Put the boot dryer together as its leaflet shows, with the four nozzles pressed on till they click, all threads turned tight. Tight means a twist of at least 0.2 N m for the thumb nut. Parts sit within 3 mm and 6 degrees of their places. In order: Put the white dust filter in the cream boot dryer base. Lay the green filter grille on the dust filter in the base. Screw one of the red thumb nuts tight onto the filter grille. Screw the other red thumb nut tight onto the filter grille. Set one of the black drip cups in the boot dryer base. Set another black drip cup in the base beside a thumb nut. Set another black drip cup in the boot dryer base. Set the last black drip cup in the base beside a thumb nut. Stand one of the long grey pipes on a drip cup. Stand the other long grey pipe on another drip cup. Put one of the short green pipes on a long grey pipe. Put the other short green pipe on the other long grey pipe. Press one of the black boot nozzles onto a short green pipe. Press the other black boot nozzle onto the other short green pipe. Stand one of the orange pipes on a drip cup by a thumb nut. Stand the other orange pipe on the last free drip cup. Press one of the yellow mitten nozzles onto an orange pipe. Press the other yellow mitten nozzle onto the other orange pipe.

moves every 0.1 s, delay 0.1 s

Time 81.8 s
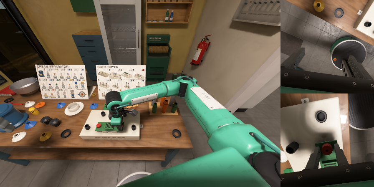C542 R470630321500600500512500401036e559575348 L374577285500600500596500527110e341545201 E485542

R501499500500439500500
R501499500500438500500
R501499499500438500500
R501499499500439500500
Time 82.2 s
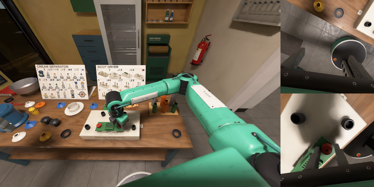C542 R470630321500600500584500446036e559571349 L374577285500600500596500527110e341545201 E485542

R501499499500439500500
R501500499500439500500
R501500500500439500500
R501499500500439500500e499490501
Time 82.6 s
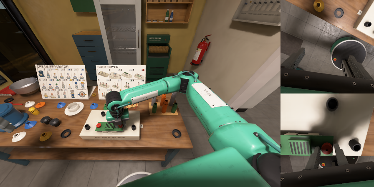C542 R470630321500600500595500530036e559568349 L374577285500600500596500527110e341545201 E485542

R501498499500439500500
R501499499500439500500
R501499499501439500500
R501499500501443500500
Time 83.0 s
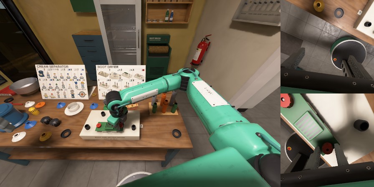C542 R470630321500600500537500593036e559565350 L374576285500600500596500527110e341545201 E485542

R501499499500463500500
hold
R501500500500498500500
hold
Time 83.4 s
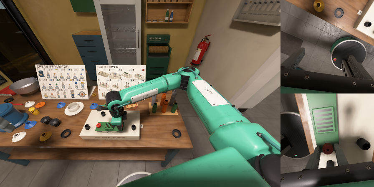C542 R470630321500600500494500600036e558563350 L374576285500600500596500527110e341545201 E485542

hold
R501499499
hold
R502499499
R502499499
hold
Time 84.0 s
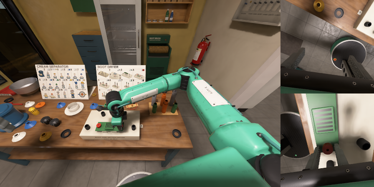C542 R471630321500600500494500600036e558563350 L374576285500600500596500527110e341545201 E485542

hold
R501499499500524500478
R501499499500549500500
R501499499500560500500
R501499498500561500500
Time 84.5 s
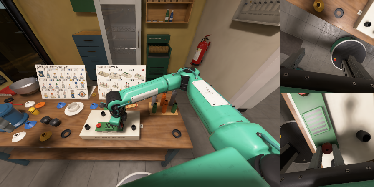C542 R471630321500600500527500596025e559564350 L374576285500600500596500527110e341545201 E485542

R501499499500561500500
R501499499500562500500
R502499499500562500500e502504500
R502499499500562500500
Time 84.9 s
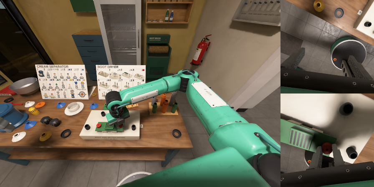C542 R470630321500600500591500541025e559567349 L374576285500600500596500527110e341545201 E485542

R502499499500561500500
R503499499500561500500
R503499499500561500500
R503499499500561500500
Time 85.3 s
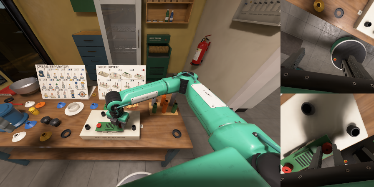C542 R470630321500600500589500455025e559570349 L374577285500600500596500527110e341545201 E485542

R504499499500561500500
R504499499500562500500
R504499499500561500500
R504499498500561500500
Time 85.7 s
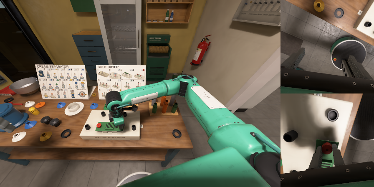C542 R470630321500600500522500403025e560574348 L374577285500600500596500527110e341545201 E485542

R504499498500561500500
R504499497499561499500
R504499497499561499500
R504499497499561500500
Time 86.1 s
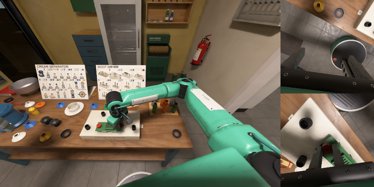C542 R470630321499600501439500421025e560578347 L374577285500600500596500527110e341545201 E485542

R504499497499561500500
R504499496499561500500e500509498
R503499496499561500500e498511497
R503499496499561500500e498514496
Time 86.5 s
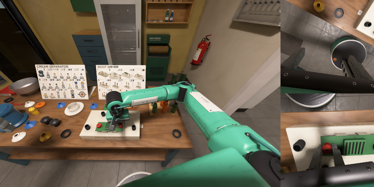C542 R470630322500600501400500496025e560583346 L374577285500600500596500527110e341545201 E485542

R503499496499560501500e500514496
R502499496499557501500e500514496
R502499497499537500500
R502499497499514500500
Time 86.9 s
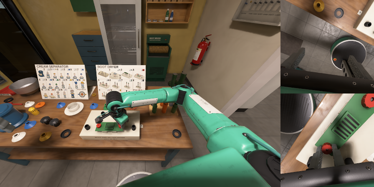C542 R471630321500600501432499574025e560588345 L374577285500600500596500527110e341545201 E485542

hold
hold
R502499497499475500511
R502499497499450500500
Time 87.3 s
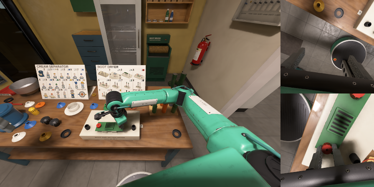C542 R470630321500600501442499582025e559589345 L374576285500600500596500527110e341545201 E485542

R502500497499439500500
R501499499500438500500
R501499500500439500500
R501499500500439500500
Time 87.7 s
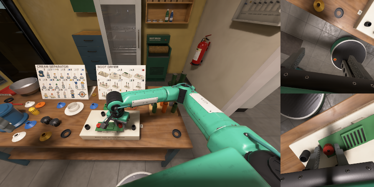C542 R471630321500600500401500517036e560584346 L374576285500600500596500527110e341545201 E485542

R501500500500439500500
R501499499500439500500
R501499499500439500500
R501499499500439500500
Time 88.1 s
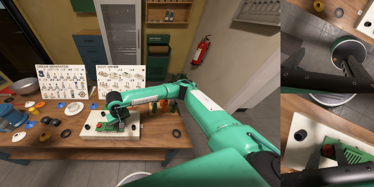C542 R471630321500600500424500435036e560579348 L374576285500600500596500527110e341545201 E485542

R501499499500439500500
R501499499500439501500
R501499500500439501500
R501499500500439500500
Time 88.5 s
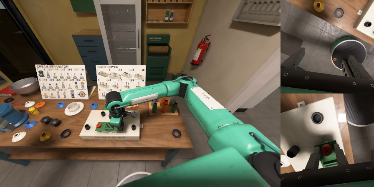C542 R471630321500600500501500400036e560575348 L374576285500600500596500527110e341545201 E485542

R501499500500439500500e499487502
R500499499500438500500
R501499499500438500500
R501499499500439500500
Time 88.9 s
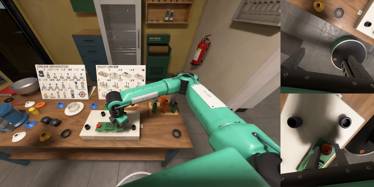C542 R471630321500600500578500438036e559570349 L374577285500600500596500527110e341545201 E485542

R501499500500439500500
R501499500500439500500
R501499499500439500500
R501499499500439500500
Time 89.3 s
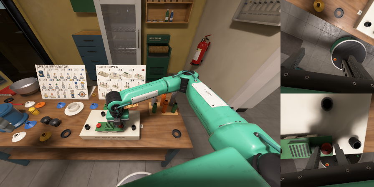C542 R471630321500600500598500521036e559567349 L374577285500600500596500527110e341545201 E485542

R501499499500438500500
R501499499500439500500
R501499499500439500500
R501499500501443500500
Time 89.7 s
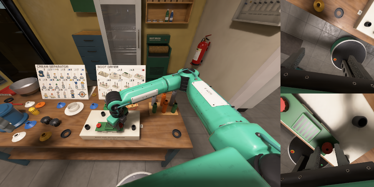C542 R471630321500600500546500589036e559565350 L374577285500600500596500527110e341545201 E485542

R501499500501463500500
R501499499500486500500
hold
hold
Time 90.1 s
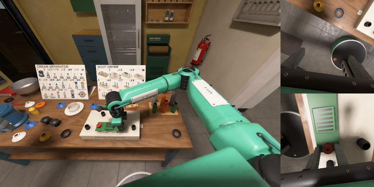C542 R471630321500600500493500600036e558563350 L374577285500600500596500527110e341545201 E485542

R501500500500525500478e499500500
R501500500500549500500
R501499499500561501500
R501499498500561501500
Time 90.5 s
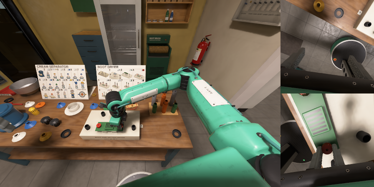C542 R471630321500600500526500596025e558563350 L374577285500600500596500527110e341545201 E485542

R501499498500562500500
R502499499499561500500
R502499499500561501500
R502499499500561501500
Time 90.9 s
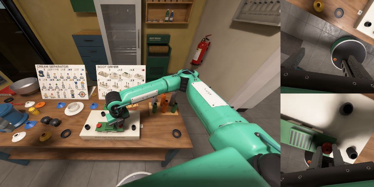C542 R470630321500600500591500541025e559567349 L374577285500600500596500527110e341545201 E485542

R502499499500561501500
R503499499499562500500
R503499499500562500500e500507499
R503499499500562500500
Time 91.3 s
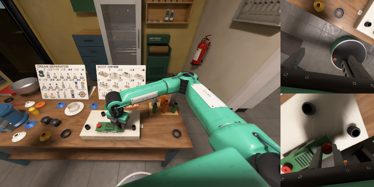C542 R470630321500600500590500456025e559570349 L374577285500600500596500527110e341545201 E485542

R503499499500561500500
R504499499500561500500
R504499498500561500500
R504499498500559500500
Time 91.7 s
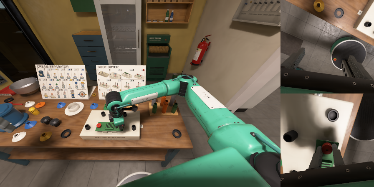C542 R470631321500600500523500403025e560574348 L374577285500600500596500527110e341545201 E485542

R504499498499545500500
R504499498499530499500
R504499497499522499500
R504499497500520499500e498500500
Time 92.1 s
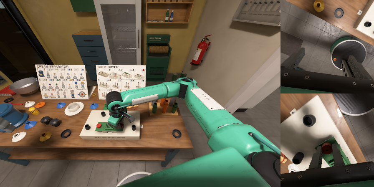C542 R470631321499600500458500409025e560577348 L374577285500600500596500527110e341545201 E485542

R504499497500520499500
R504499497499522499500
R504499497499536499500
R504499497499551500500
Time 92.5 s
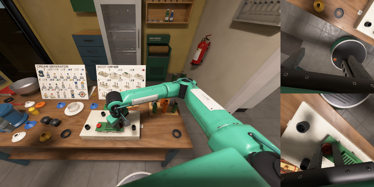C542 R470630321499600501433500426025e560578348 L374577285500600500596500527110e341545201 E485542

R504499497499559500500
R504499497499561500500
R503499497499561500500
R503499497499562500500
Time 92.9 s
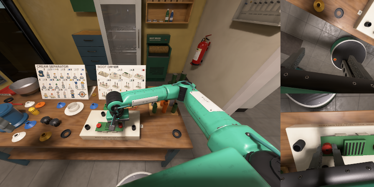C542 R470630321500600501400500496025e560583347 L374577285500600500596500527110e341545201 E485542

R503499497499561500500
R503499497499557500500
R502499497499537500500
R502499497499514500500
